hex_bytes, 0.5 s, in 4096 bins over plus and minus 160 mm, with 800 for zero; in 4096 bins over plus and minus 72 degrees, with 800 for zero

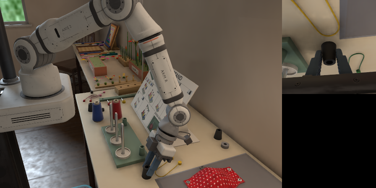R 29 545 582, -41 90 -15, 33 0 -94, 28. Base. Camera 576, 0 41 91, 100 -1 0

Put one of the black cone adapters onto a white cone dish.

7407E868F800800800D17800800800
